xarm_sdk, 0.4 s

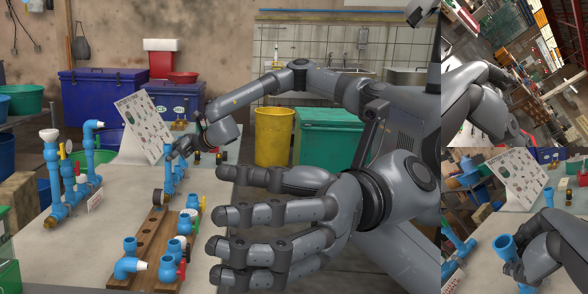R 674 -332 107, 79 10 -60, 10 -99 -3, 15, tips 16 28 123, 25 59 125, 6 60 125, -14 43 57. L 496 503 344, 100 0 7, 0 -100 1, 96, tips 17 13 122, 29 -106 123, 6 -107 125, -18 -107 121. Base. Camera 501 805 479, 1 -96 -29, -100 -2 2
right.set_servo_cartesian([673.9, -332.4, 106.5, -177.6, -53.1, 3.8])
right.set_gripper_position(129)
right.move_thumb(15.5, 28.5, 123.1)
right.move_index(24.6, 59.3, 125.2)
right.move_middle(5.6, 59.9, 124.9)
right.move_ring(-13.5, 42.7, 56.7)
left.set_servo_cartesian([496.4, 503.1, 343.7, 7.0, -85.9, 173.1])
left.set_gripper_position(850)
left.move_thumb(16.8, 12.6, 122.0)
left.move_index(29.1, -106.0, 123.5)
left.move_middle(5.6, -106.9, 124.6)
left.move_ring(-18.0, -107.0, 121.0)
base.move(0.0, 0.0, 0.0)

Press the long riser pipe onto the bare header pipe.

right.set_servo_cartesian([673.6, -332.5, 108.8, -177.6, -53.2, 3.9])
right.set_gripper_position(180)
right.move_thumb(16.0, 25.0, 123.4)
right.move_index(24.6, 61.7, 125.4)
right.move_middle(5.6, 62.3, 125.0)
right.move_ring(-13.4, 42.3, 56.7)
left.set_servo_cartesian([495.7, 503.4, 343.4, 7.3, -85.9, 172.8])
